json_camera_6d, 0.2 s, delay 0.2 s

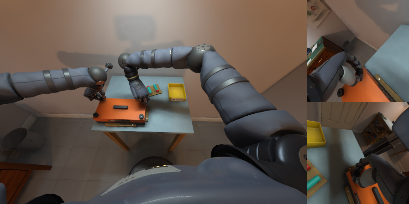R -60 -16 594, -5 53 85, 58 71 -40, 17, tips 16 30 124, 23 62 125, 6 63 125, -10 43 55, -22 42 51. L -304 -23 599, 8 59 81, 95 19 -23, 17, tips 14 -29 124, 24 -61 125, 6 -62 125, -10 -43 56, -22 -42 51. Base. Head -14 55. Camera 563, 0 -57 -82
{"right": {"position": [-0.060, -0.016, 0.594], "rotation": [0.809, -0.475, 0.345, 0.585, 0.706, -0.400], "gripper": 0.017, "thumb": [0.016, 0.030, 0.124], "index": [0.023, 0.062, 0.125], "middle": [0.006, 0.063, 0.125], "ring": [-0.010, 0.043, 0.055], "little": [-0.022, 0.042, 0.051]}, "left": {"position": [-0.304, -0.023, 0.599], "rotation": [0.288, -0.789, 0.543, 0.954, 0.188, -0.232], "gripper": 0.017, "thumb": [0.014, -0.029, 0.124], "index": [0.024, -0.061, 0.125], "middle": [0.006, -0.062, 0.125], "ring": [-0.010, -0.043, 0.056], "little": [-0.022, -0.042, 0.051]}, "base": [0.000, 0.000, 0.000], "head": [-0.243, 0.959]}

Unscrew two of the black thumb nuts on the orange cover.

{"right": {"position": [-0.060, -0.016, 0.594], "rotation": [0.675, -0.605, 0.422, 0.736, 0.595, -0.323], "gripper": 0.002, "thumb": [0.016, 0.048, 0.119], "index": [0.022, 0.055, 0.123], "middle": [0.006, 0.054, 0.121], "ring": [-0.010, 0.043, 0.055], "little": [-0.021, 0.042, 0.051]}, "left": {"position": [-0.303, -0.023, 0.598], "rotation": [0.079, -0.815, 0.574, 0.994, 0.020, -0.108], "gripper": 0.003, "thumb": [0.018, -0.048, 0.118], "index": [0.022, -0.051, 0.122], "middle": [0.006, -0.052, 0.121], "ring": [-0.010, -0.043, 0.056], "little": [-0.021, -0.041, 0.051]}, "base": [0.000, 0.000, 0.000], "head": [-0.242, 0.959]}
